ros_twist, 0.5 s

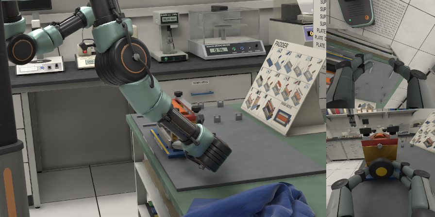R 392 -188 888, 46 87 -15, 88 -47 0, 47, tips 0 -32 144, 12 33 146, -12 32 147. L 414 270 1017, 0 0 -100, 19 98 0, 36, tips 0 27 145, 12 -26 147, -12 -25 146. Base. Camera -567 -1304 1332, 60 77 -23, 78 -62 -5

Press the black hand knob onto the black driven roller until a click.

right_twist: {linear: {x: 0.001, y: -0.001, z: 0.000}, angular: {x: 0.00, y: 0.00, z: 0.00}}
right_gripper: {position: 0.050}
right_thumb: {thumb_x: 0.000, thumb_y: -0.056, thumb_z: 0.017}
right_index: {index_x: 0.000, index_y: 0.046, index_z: 0.010}
right_middle: {middle_x: 0.000, middle_y: 0.045, middle_z: 0.010}
left_twist: {linear: {x: 0.000, y: -0.001, z: 0.000}, angular: {x: 0.00, y: 0.00, z: 0.00}}
left_gripper: {position: 0.036}
left_thumb: {thumb_x: 0.000, thumb_y: 0.000, thumb_z: 0.000}
left_index: {index_x: 0.000, index_y: 0.000, index_z: 0.000}
left_middle: {middle_x: 0.000, middle_y: 0.000, middle_z: 0.000}
cmd_vel: {linear: {x: 0.000, y: -0.001}, angular: {z: -0.001}}
